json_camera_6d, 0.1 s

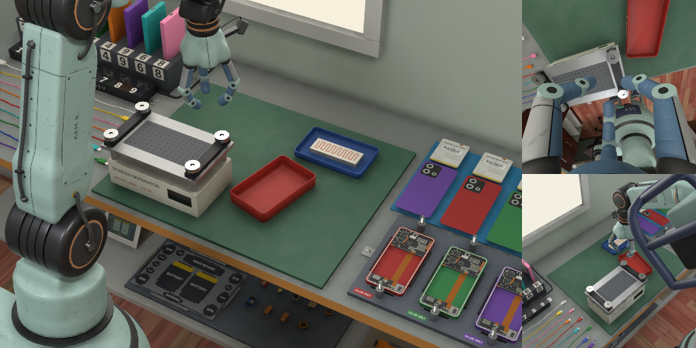R -100 -148 1651, 2 74 67, 22 65 -73, 39, tips 0 -28 147, 24 14 146, -24 13 146. Base. Camera 1222, -2 -75 -66
{"arm": {"position": [-0.100, -0.148, 1.651], "rotation": [0.976, -0.156, 0.150, 0.216, 0.650, -0.728], "gripper": 0.039, "thumb": [0.000, -0.028, 0.147], "index": [0.024, 0.014, 0.146], "middle": [-0.024, 0.013, 0.146]}, "base": [0.000, 0.000, 0.000]}

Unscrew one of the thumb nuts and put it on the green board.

{"arm": {"position": [-0.086, -0.134, 1.655], "rotation": [0.996, 0.039, -0.082, -0.087, 0.664, -0.743], "gripper": 0.040, "thumb": [0.000, -0.028, 0.146], "index": [0.024, 0.014, 0.146], "middle": [-0.024, 0.014, 0.146]}, "base": [0.000, 0.000, 0.000]}
